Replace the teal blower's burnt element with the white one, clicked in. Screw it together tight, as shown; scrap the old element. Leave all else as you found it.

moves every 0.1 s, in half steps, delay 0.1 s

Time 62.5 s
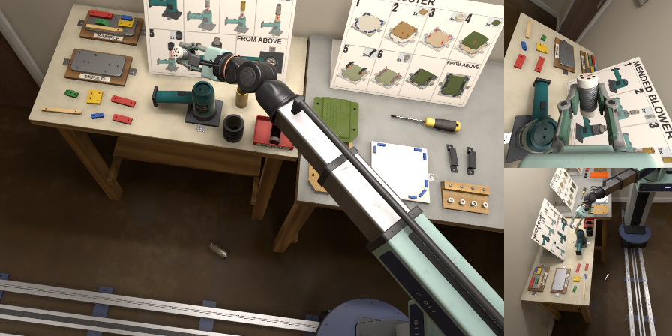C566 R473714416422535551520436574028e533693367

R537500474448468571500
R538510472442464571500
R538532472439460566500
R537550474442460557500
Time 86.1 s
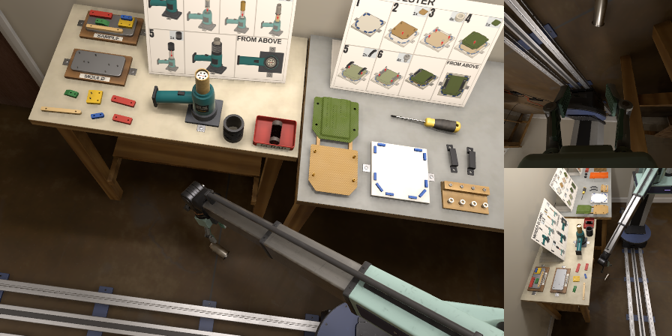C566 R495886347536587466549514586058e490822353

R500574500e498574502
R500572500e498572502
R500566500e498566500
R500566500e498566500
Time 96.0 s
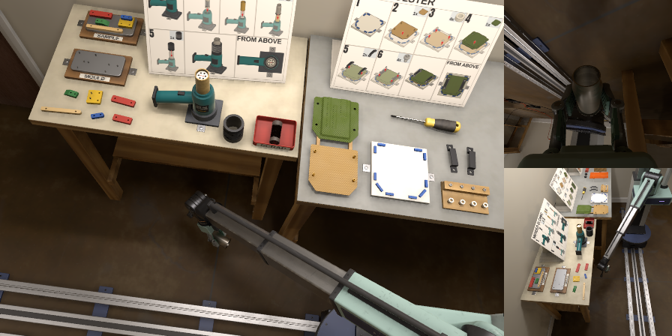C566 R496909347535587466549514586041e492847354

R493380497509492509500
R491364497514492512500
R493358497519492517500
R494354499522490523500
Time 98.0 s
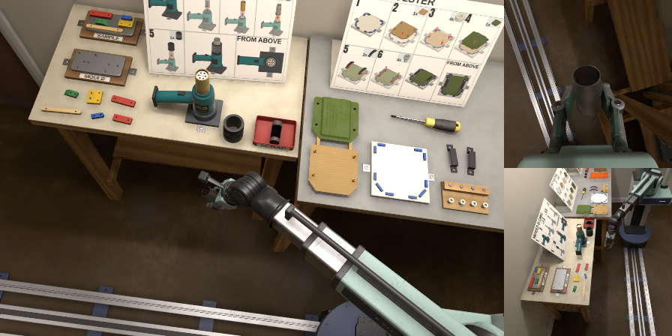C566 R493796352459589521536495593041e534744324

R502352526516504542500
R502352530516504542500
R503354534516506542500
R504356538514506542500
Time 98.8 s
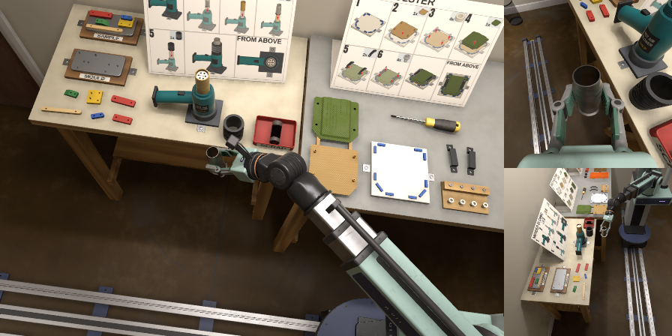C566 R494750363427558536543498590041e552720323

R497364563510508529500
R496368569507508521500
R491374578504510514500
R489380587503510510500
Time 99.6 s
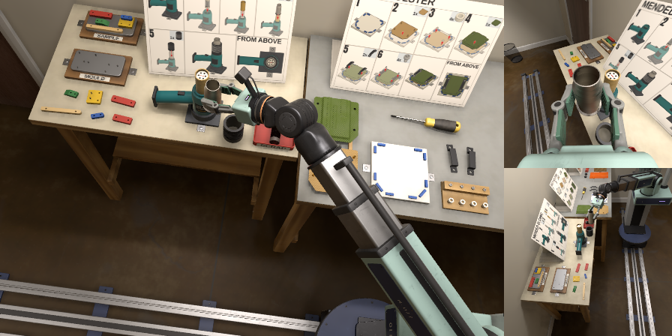C566 R491711388423542548553500585041e551695340

R460466611500510500500
R463486590500508500500
R473498561502506500500
R483502535
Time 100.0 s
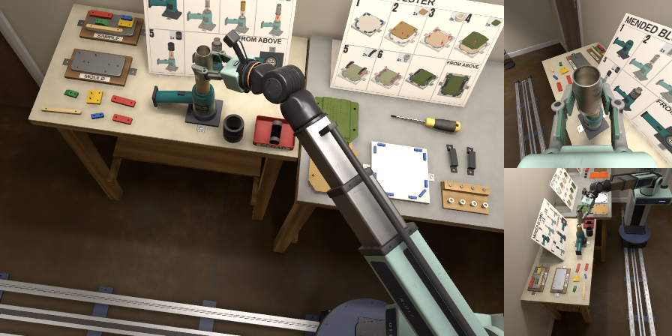C566 R485706405425542552557500582041e543688355

hold
hold
hold
hold
R500512500
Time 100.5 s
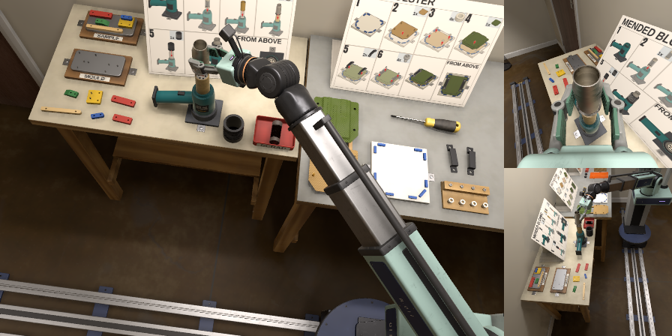C566 R484706408426541553558500582041e540688359

R502524500
R502536500
R500540500
R500544500
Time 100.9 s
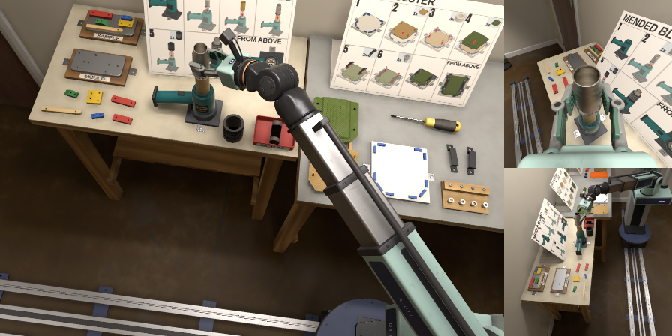C566 R484710408426541553558500582041e541691359

R500548500
R500558500
R500580500
R498580502
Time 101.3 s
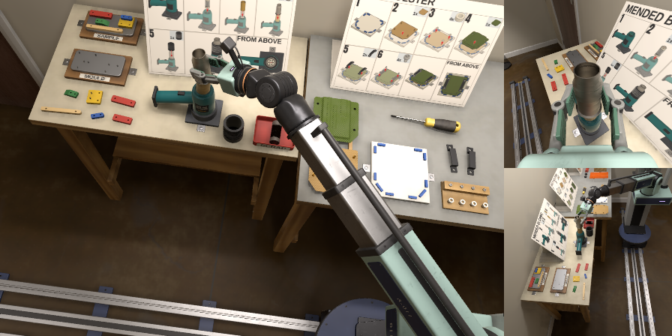C566 R484717408426541553558500582041e541696358

R504558497
R502542498
R500530500
R502518500
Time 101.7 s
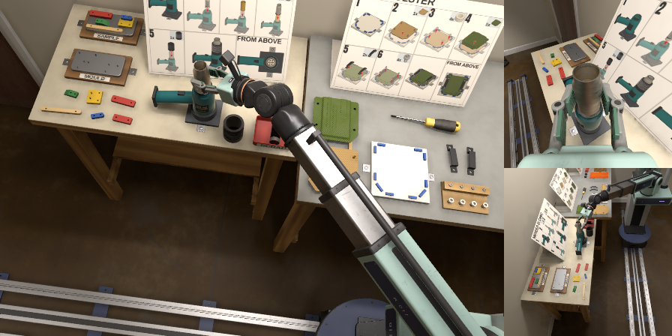C566 R484727408426541553558500582041e541706358

hold
hold
hold
R500498500500500502500
R500496500503500506500
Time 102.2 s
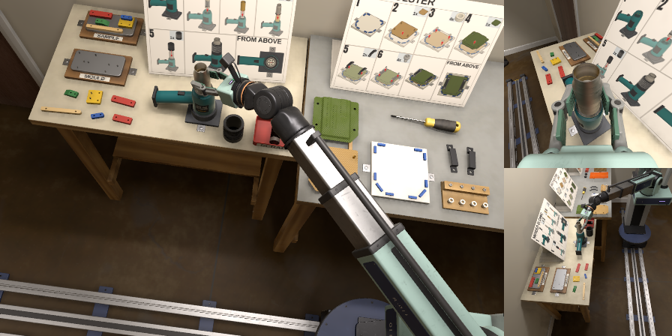C566 R484728408426541553558500582041e541708358

R500496500505500509500
R500498500508502513500
R500502500
R500506500
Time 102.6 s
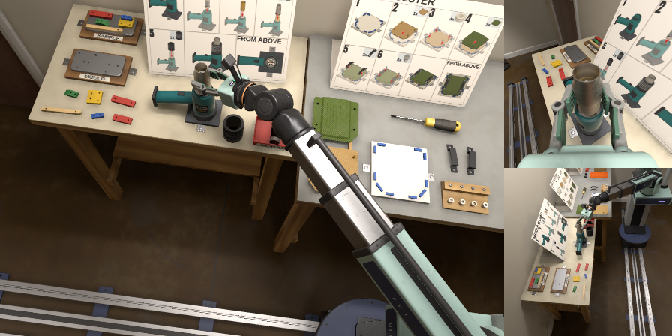C566 R484728408424537554558500582041e542709357

R500506500
hold
hold
R500502500500500500539
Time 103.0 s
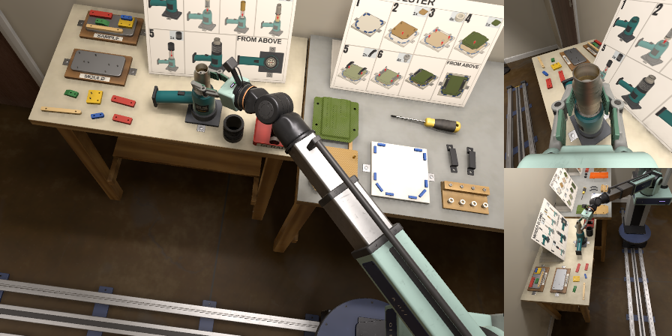C566 R484729408424534555559500581041e542711357

hold
hold
hold
hold
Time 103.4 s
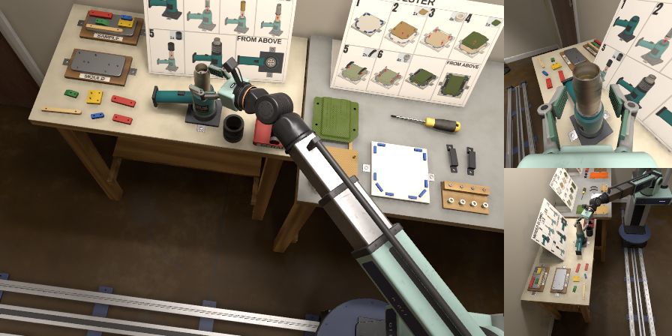C566 R484729408424534555558500581079e542712357

hold
R502500498
R513494490
R526488482503498495500
R538484472518488475500
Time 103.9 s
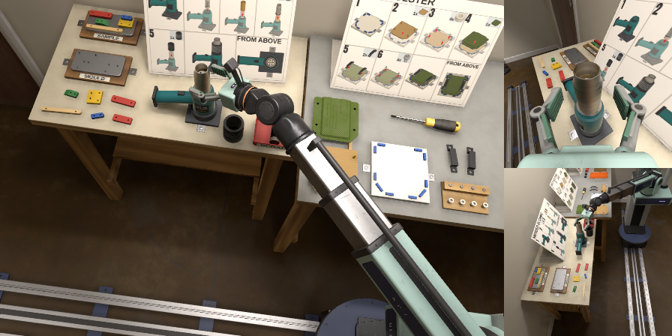C566 R485728407424534555558500581080e542712356

R546486467537478448500
R544490467551466424500
R538494472559456408500
R533500477560446402500
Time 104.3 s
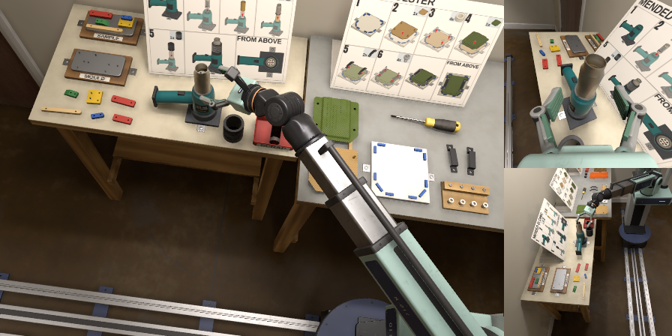C566 R491726402428544553544470585080e547706352

R531504477558438400500
R531508477554430401500
R531512475550424402500
R529518477544416404500
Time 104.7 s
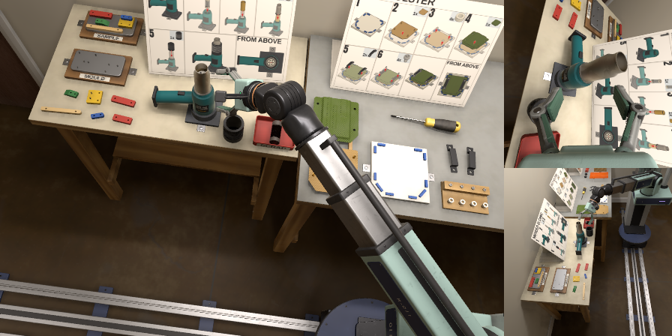C566 R496727399440564548488434574080e545697351

R525522478539412407500
R523526480533406412500
R520528483528400415500
R518532485520396420500
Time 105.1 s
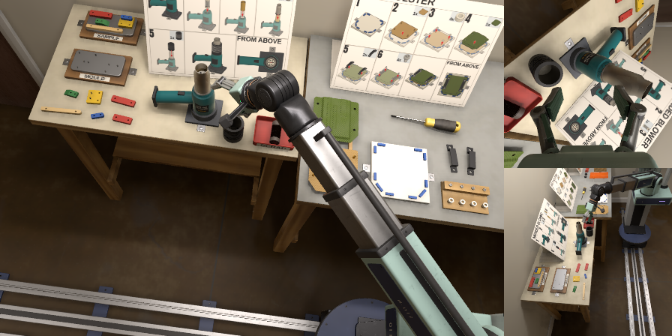C566 R500731395457581539427443538080e541691353

R516534487515392423500
R512536488510388430500
R510536488502384435500
R509536491497380440500
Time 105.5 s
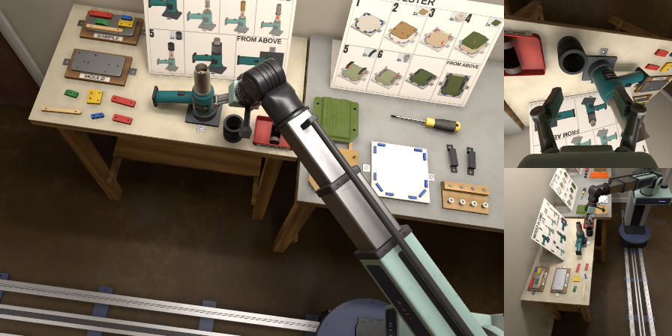C566 R503736393474593526404478482080e534689358

R507538493490378445500
R507540493485378452500
R507542495480384461500
R505542495481406470500
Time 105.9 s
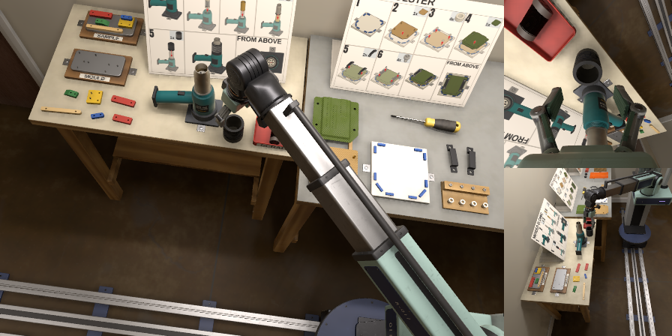C566 R504742392492599509433501425080e525690366

R504538497485434482500
R502528498490462489500
R500516500
R500506500
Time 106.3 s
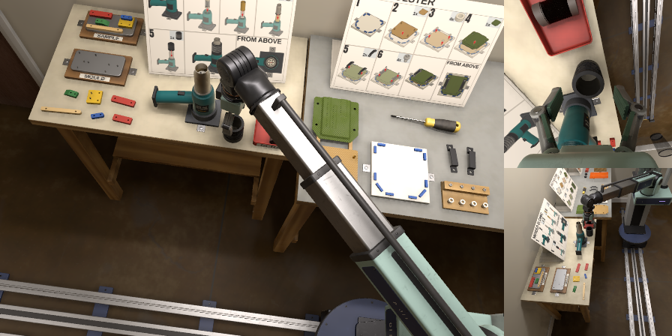C566 R505748391501600500465500406080e520695372

hold
hold
hold
R500512500
R500528500
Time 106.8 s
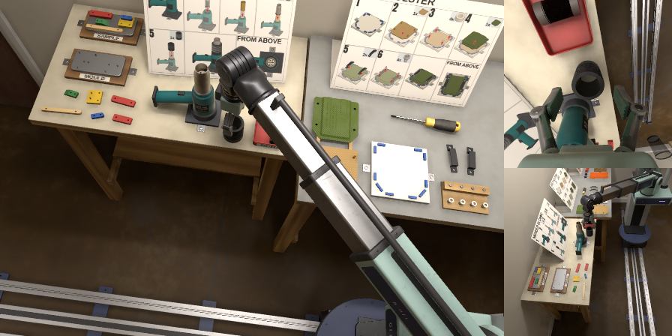C566 R505748391501600499466500406080e520696372

R500548500
R500560500
R500558500
R500548500
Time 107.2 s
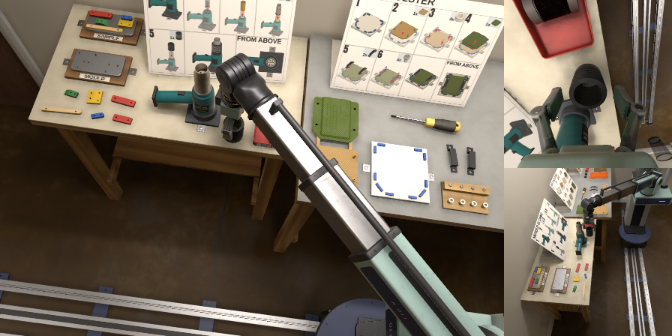C566 R505756391501600499466500406080e520701372

R500530500
hold
hold
hold
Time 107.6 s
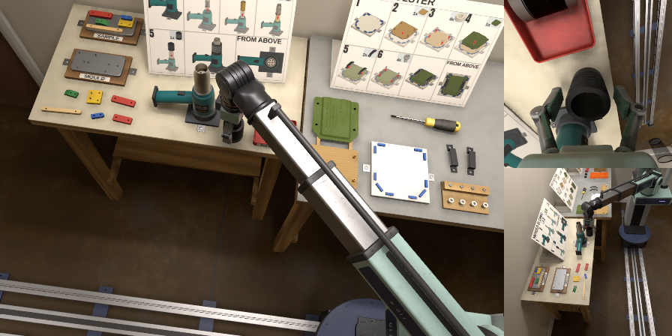C566 R505760391501600499466500406080e520706372

R500500500500500500460
R500500500500500500460
R500500500500500500460
R500500500500500500460
R500500500500500500490
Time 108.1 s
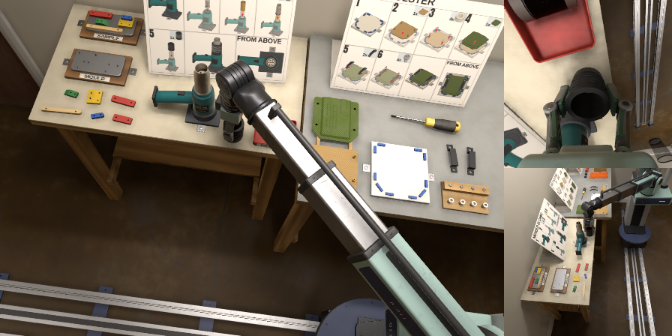C566 R505760391501600499466500406057e520706372

R500486500500500500490
R500464500500498500490
R500430500500490500500
R498400500500478500500
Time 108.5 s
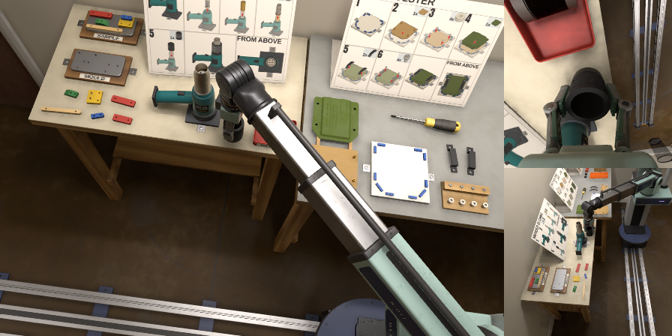C566 R505759391501600499466500406057e520705372

R498386500500454500500
R496384501500434500500
R494392501500416500500
R494400501500408500500
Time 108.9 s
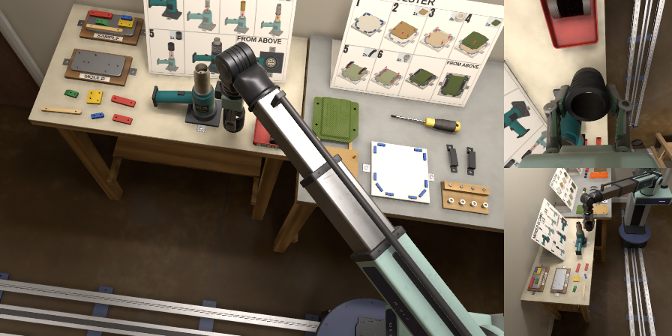C566 R504742391501600500485500401057e519690372

R492404503502404500500
R492406503502404500500
R489406506502404500500
R487406506500402500500
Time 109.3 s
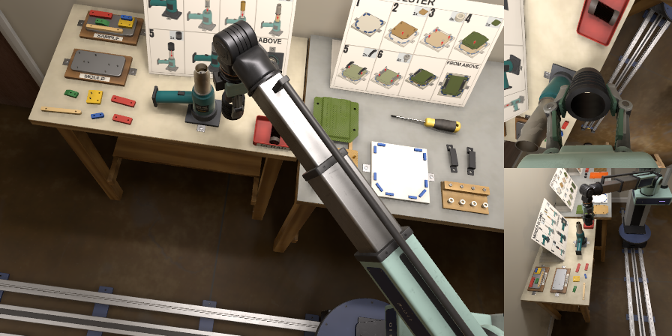C566 R503727392501600501536501407057e518676373

R485406508500402500500
R483408511500402500500
R480410515500402500500
R474410518500402500500
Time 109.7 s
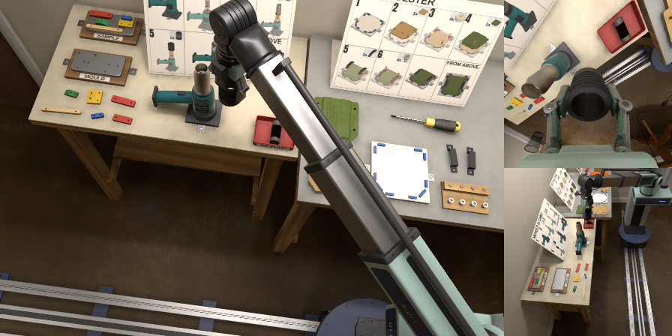C566 R501712393500600501578501438057e516663374

R469414523500402500500
R462420530502404500500
R453436539502404500500
R445456549502404500500
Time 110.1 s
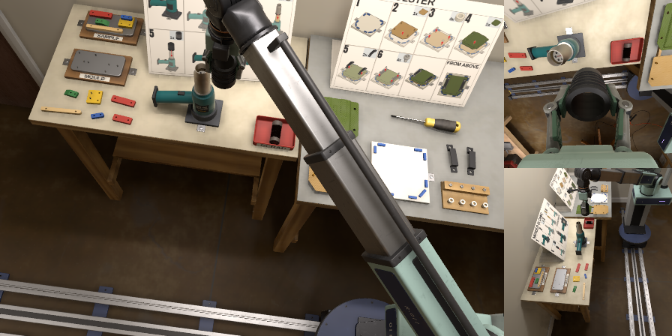C566 R497698396499600502599501487057e512650378

R436492556500412500500
R434526558500424500500
R449548548500448500500
R466550531502470500500
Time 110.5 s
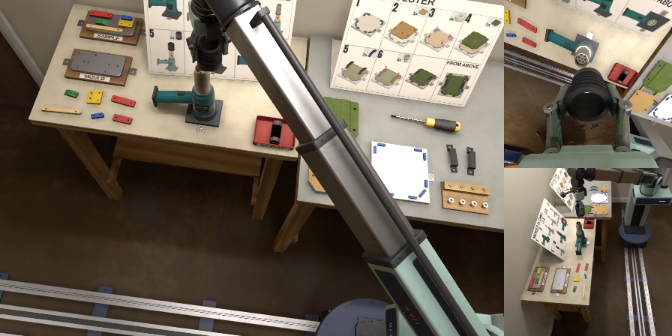C566 R487694404499600501594501535057e503647386

R486536514
R495520505
R498508502500498500500
hold
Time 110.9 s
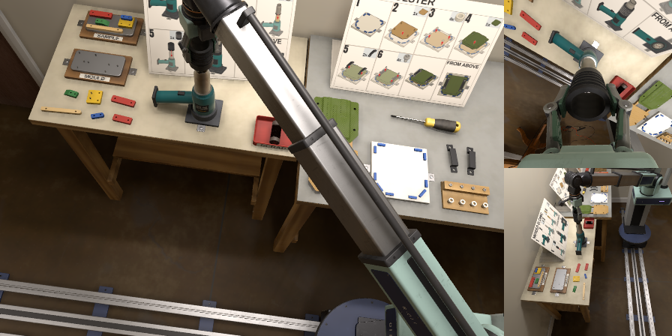C566 R483701408499600502588500547057e499652389

hold
hold
R502514500
R502528500
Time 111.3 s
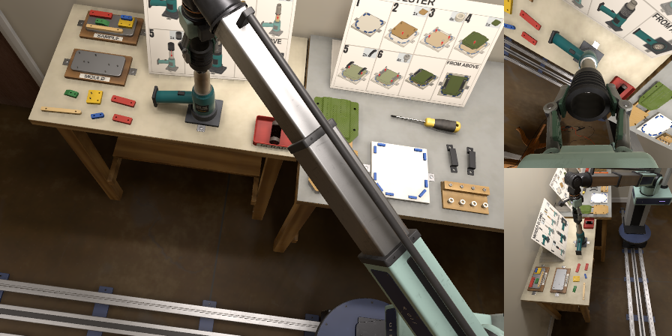C566 R483701409499600502588500548057e499653390

R502542500
R500548500
R500556500
R500566500
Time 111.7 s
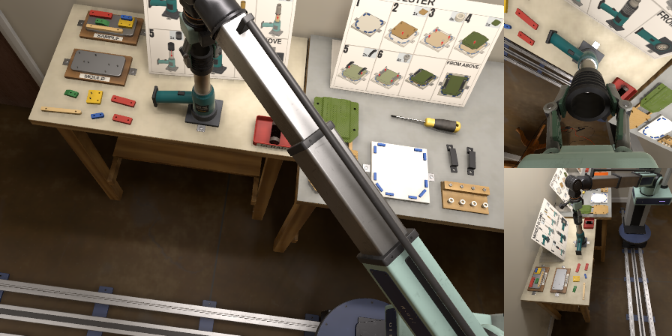C566 R483706409499600502588500548057e499658390

R500582500
R500592500
R500588498
R500576498
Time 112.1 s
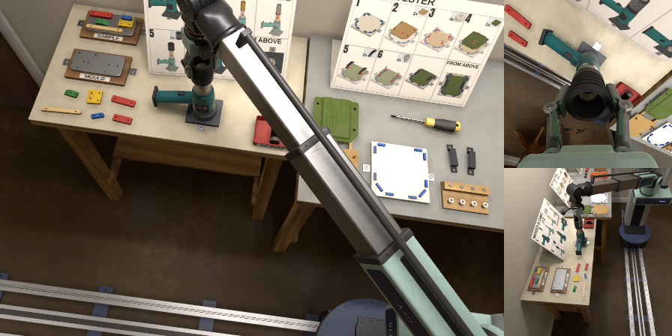C566 R483718409499600502588500548057e499668389

R500556500
R500540500
hold
R500510500
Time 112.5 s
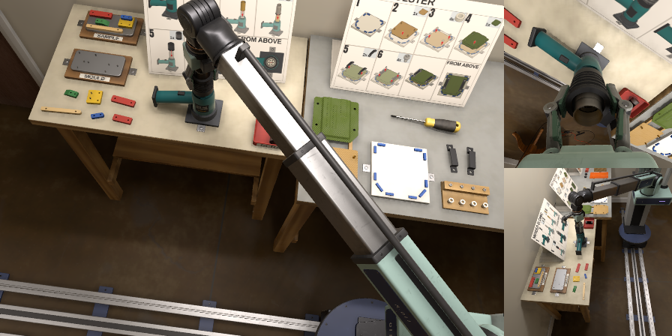C566 R483729409499600502588500548057e500678389

hold
hold
R500502500500550502500
R500502500498600502500
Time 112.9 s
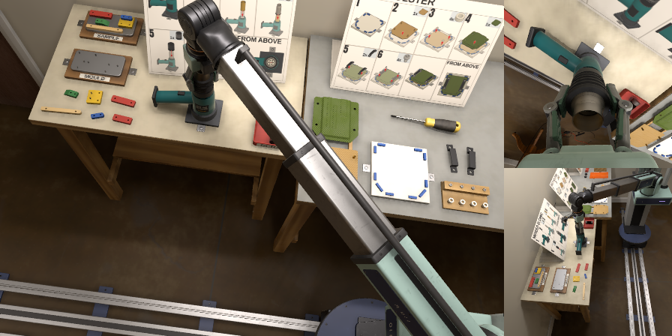C566 R483730408499600502588500547057e500679389

R500502500498642502500
R500502500498658502500
R500502500499662504500
R502502500499664504500
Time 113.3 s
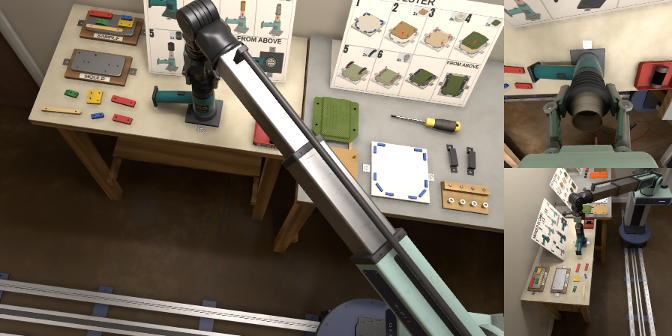C566 R483730408500600502597500477057e499679389

R502502500499664504500
R502502500501664504500
R502502500501666504500
R502502500500666502500
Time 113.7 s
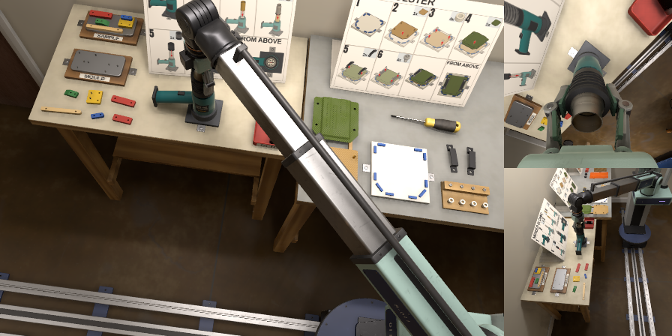C566 R483730409500600501543501410057e499679390

R502502500500666502500
R502502500500664502500
R502502500500664502500
R502502498500664502500
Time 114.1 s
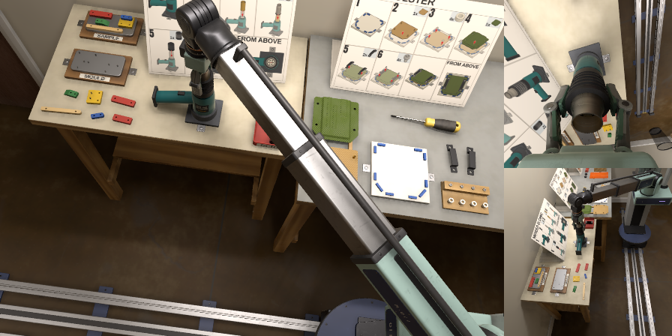C566 R483730409500600500455501410057e499679390

R502500498498664502500
R502500498498666502500
R502500498499666504500
R502500498499666504500
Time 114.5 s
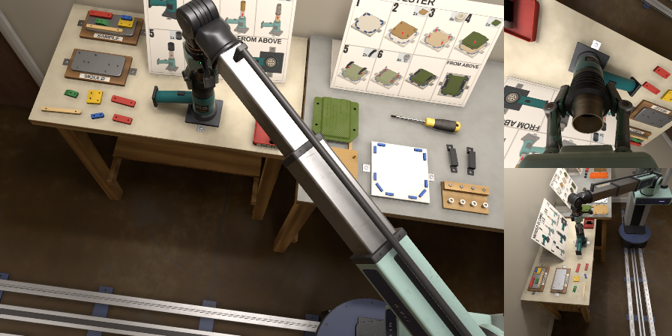C566 R483730409500600500402501479057e499679390

R502500498499664504500
R502500498499664504500
R502500498499664506500
R500500498501664506500
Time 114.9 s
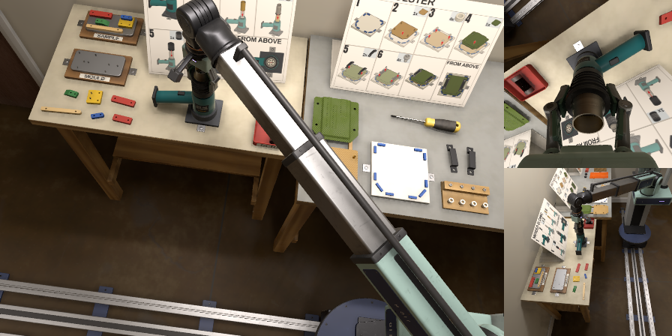C566 R483730409500600500423500564057e499679390

R500500498501664504500
R500500498501664504500
R500500498500666502500
R500500498500658502500
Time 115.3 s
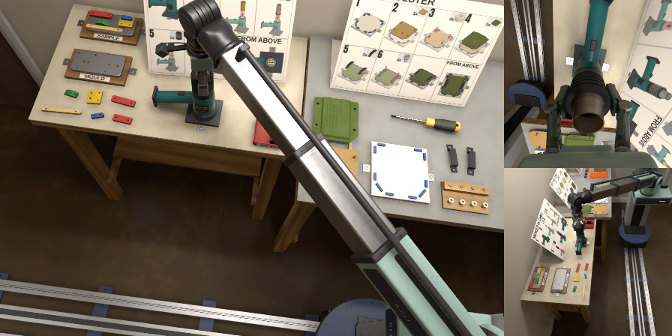C566 R483730409498600500502500600057e500679390

R500500500500616502500
hold
hold
hold
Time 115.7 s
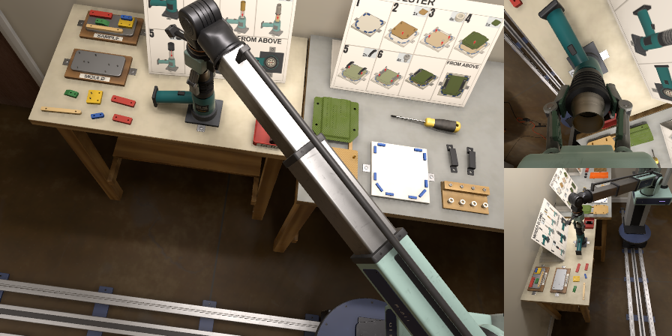C566 R483730408498600501559500581057e500679389

hold
hold
R500500500500500500513
R500500500500490500500
R500500500502450500500
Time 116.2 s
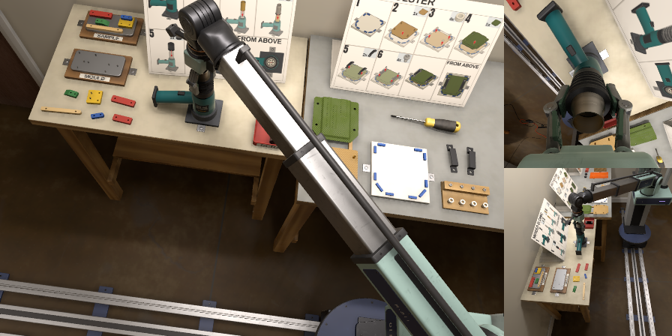C566 R483730408498600501560500580057e500679389

R500500500502402500500
R500500500502362500500
R500500500502344498500
R500500500502338498500
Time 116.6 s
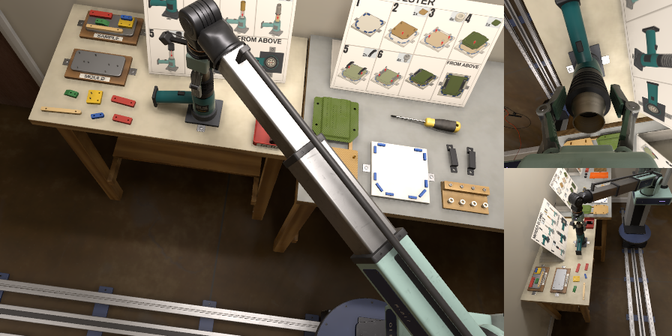C566 R483730408498600501523499597070e500679389

R500500500502336498500
R500500500502336498500
R500500500500336498500
R500500500502336498500
